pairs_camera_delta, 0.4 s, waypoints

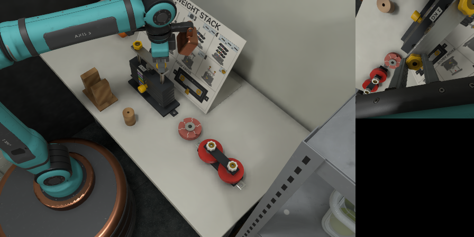R -51 -168 1017, 0 52 85, -8 -85 52, 28. Camera 1001, 0 -52 -85

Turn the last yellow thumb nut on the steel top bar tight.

position x=+0 y=+0 z=+0 rotation rx=+0.6 ry=+29.4 rz=+48.6 grip=-10
